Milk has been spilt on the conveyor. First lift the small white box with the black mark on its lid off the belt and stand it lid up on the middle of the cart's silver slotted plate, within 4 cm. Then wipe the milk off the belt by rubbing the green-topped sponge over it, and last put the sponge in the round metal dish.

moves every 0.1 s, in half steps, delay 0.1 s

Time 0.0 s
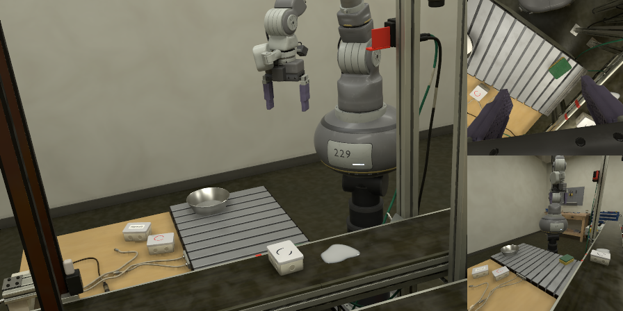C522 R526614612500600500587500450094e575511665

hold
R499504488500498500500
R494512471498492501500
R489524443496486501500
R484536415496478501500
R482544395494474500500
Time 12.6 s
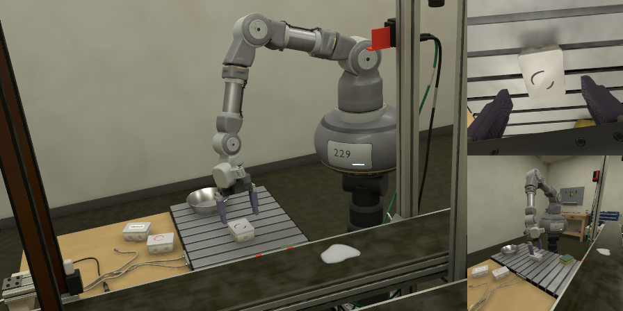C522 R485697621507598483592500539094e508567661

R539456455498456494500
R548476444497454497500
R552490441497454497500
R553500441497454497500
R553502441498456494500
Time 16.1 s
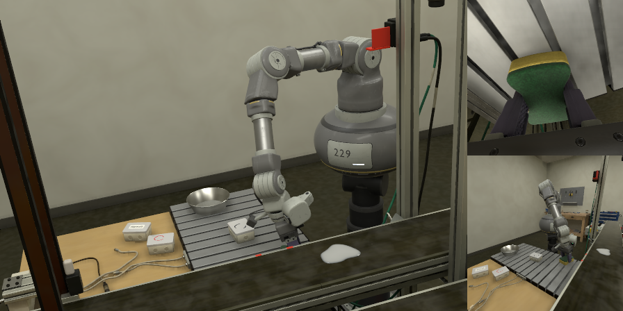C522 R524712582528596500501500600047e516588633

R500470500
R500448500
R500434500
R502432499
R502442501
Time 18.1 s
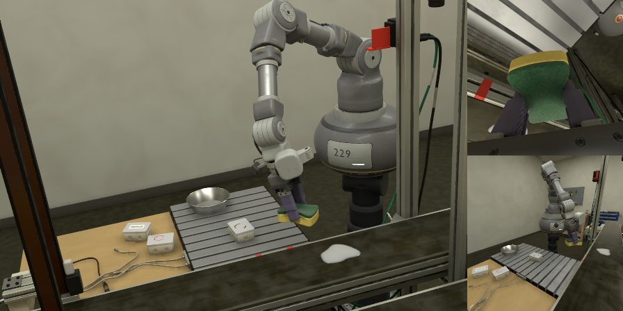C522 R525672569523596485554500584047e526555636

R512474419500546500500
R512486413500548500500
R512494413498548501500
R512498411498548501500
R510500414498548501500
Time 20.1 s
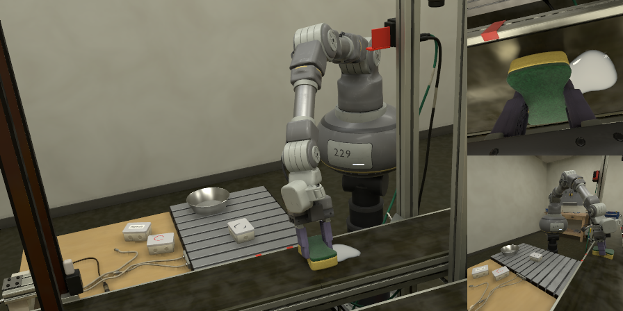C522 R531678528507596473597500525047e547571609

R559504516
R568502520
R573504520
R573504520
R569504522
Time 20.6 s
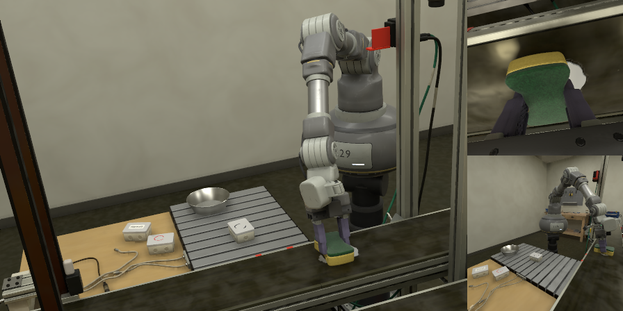C522 R544678532507596473597500525047e553564608

R559504518
R526504509
R487504498
R453504489
R437504483
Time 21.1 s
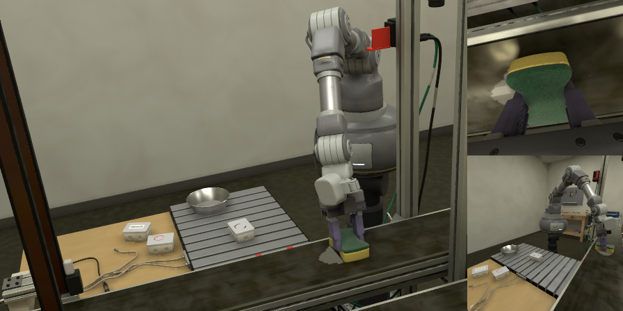C522 R548679533507596473597500526047e555563608

R428504481
R428504483
R426504482
R427504484
R430504483
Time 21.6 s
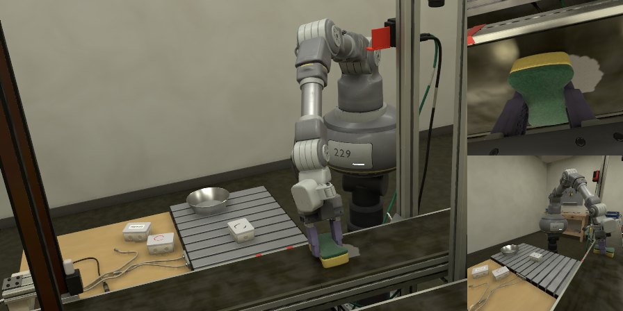C522 R535679529508596474597499526047e549569608

R437504485
R455504490499500502500
hold
hold
hold
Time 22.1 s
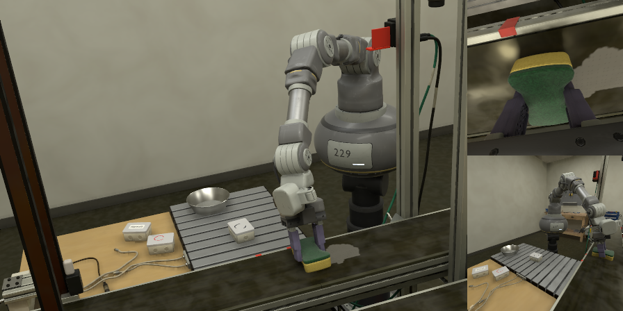C522 R526679527508596473597499526047e544575609

R493482504
R490462509
R481444528
R475440551
R463456582
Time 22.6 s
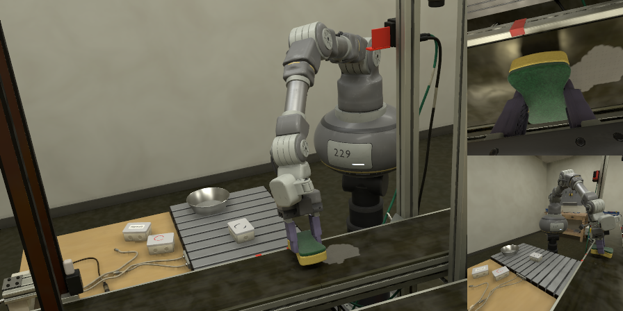C522 R523671531507596473597500525047e543567612

R451476604
R445494620
R441500626
R441502628
R441506628
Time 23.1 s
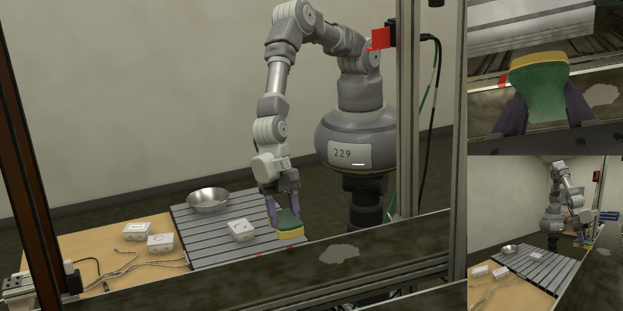C522 R512668555507596473597501525047e533554628

R441512628
R441518628
R443520625
R443522625
R443522625
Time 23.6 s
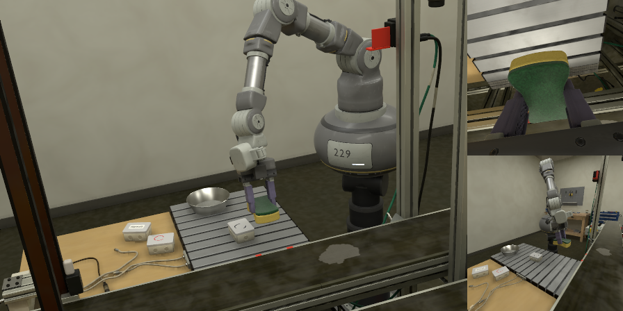C522 R500672583507596473597501526047e523551646

R443524625
R443524625
R444524623
R444522623
R443522625
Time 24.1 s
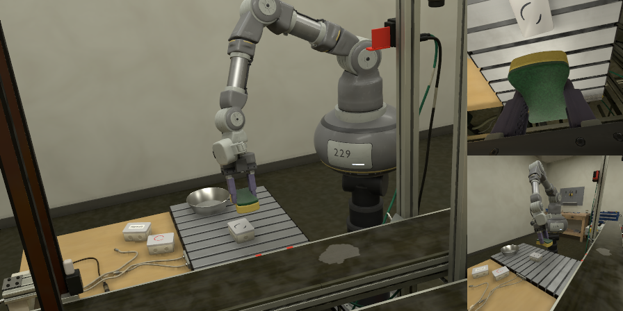C522 R487677610507596473597500526047e514553666

R443524625
R443524625
R444524623
R442522623
R444524623
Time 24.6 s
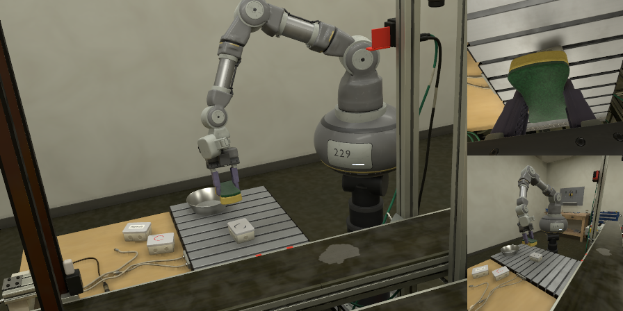C522 R476682634507596473597500526047e509557682

R442524623
R445524625
R443524625
R444526621
R448534613
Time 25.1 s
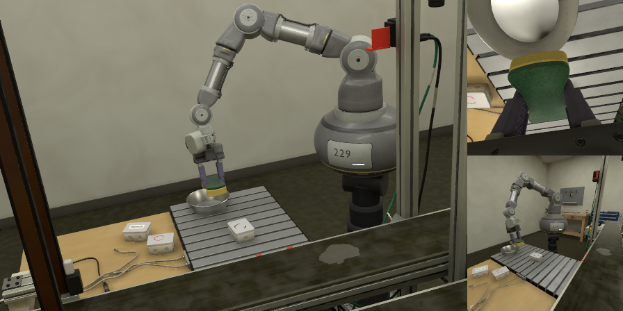C522 R464687662507596473597500526047e507565701

R459542587
R474546560
R488534529
hold
hold
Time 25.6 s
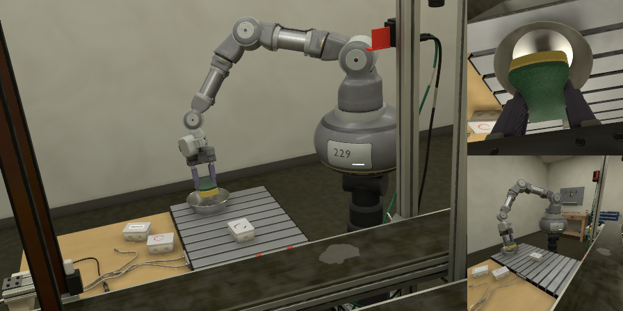C522 R457696677507596473597500526047e506576711

hold
hold
hold
R500516500
R500536500
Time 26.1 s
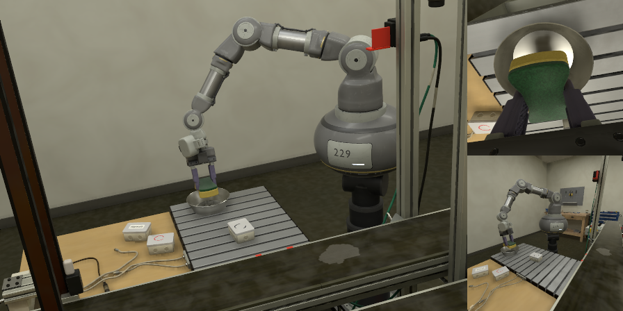C522 R457696677507596473597500526047e506576711

R502560499
R502568499
R502564499
R502550499
R500530500
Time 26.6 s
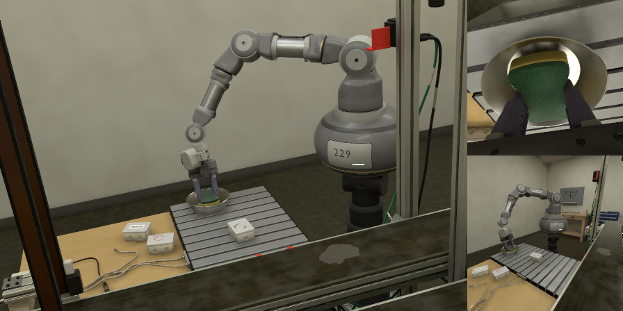C522 R457708677507596473597500526047e504586710

hold
hold
hold
R500502500500500500531
hold
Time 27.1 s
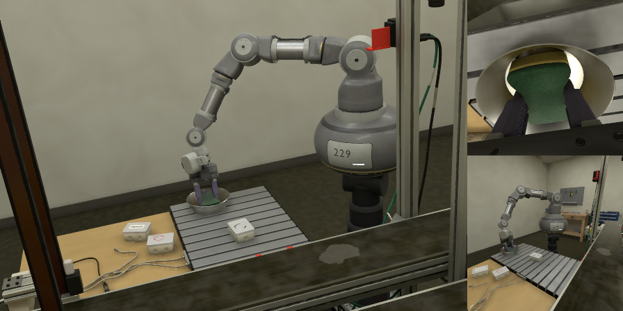C522 R457711677507596473597500526047e503589710

hold
hold
hold
hold
R500488500
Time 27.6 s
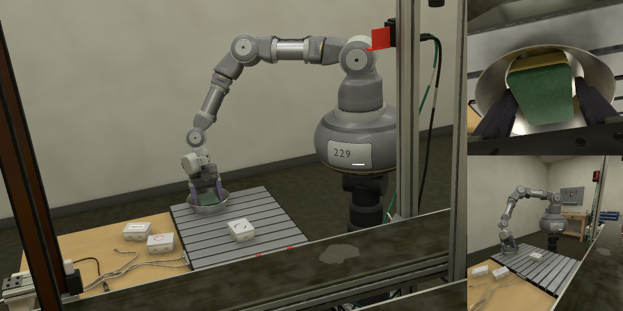C522 R457711677507596473597500526078e503589710

R500470500
R500440500
R500412500
R500392500
R502384499
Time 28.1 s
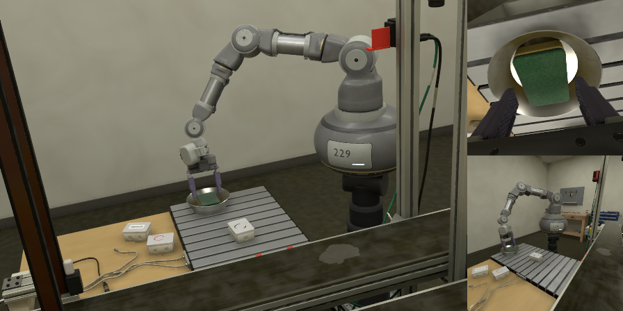C522 R457700677507596473597500525078e505582710

R502394499
R502416499
R502446499
R500474500
hold
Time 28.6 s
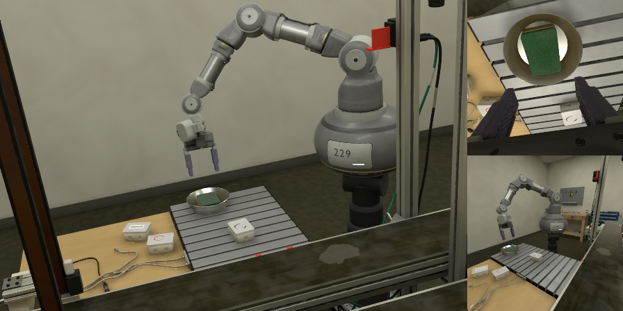C522 R457681677507596473597500526078e510565711

R500498500
hold
hold
hold
hold
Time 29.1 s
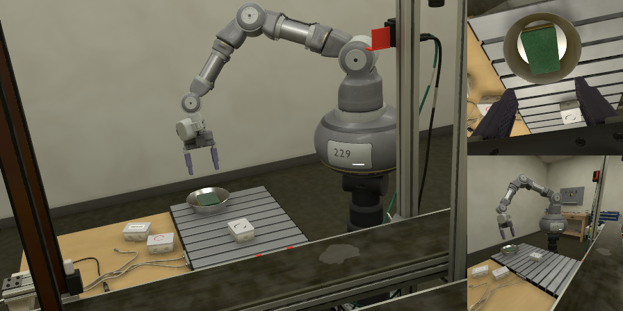C522 R457681677507596473597500526078e510565711

hold
hold
hold
hold
hold
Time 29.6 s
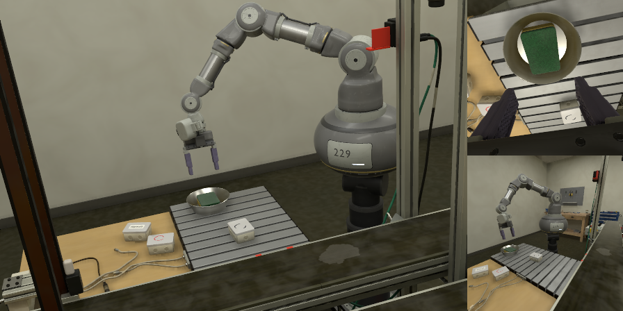C522 R457681677507596473597500526078e510565711

hold
hold
hold
hold
hold
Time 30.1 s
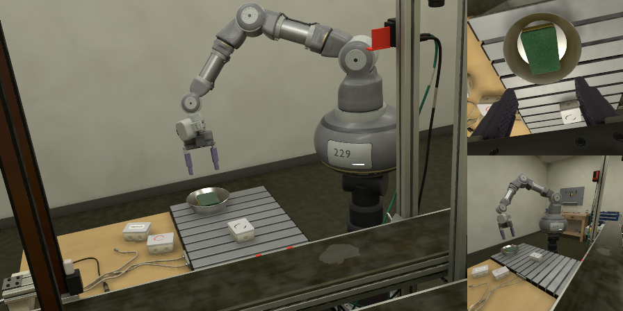C522 R457681677507596473597500526078e510565711

hold
hold
hold
hold
hold
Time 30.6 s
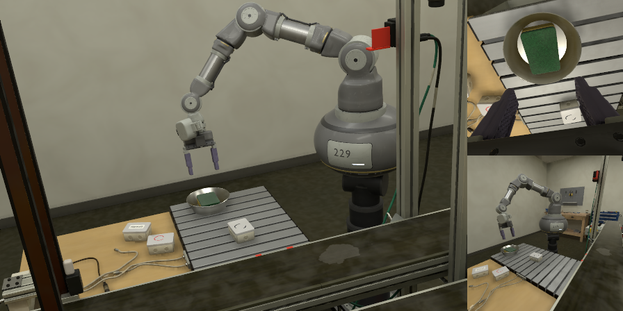C522 R457681677507596473597500526078e510565711

done
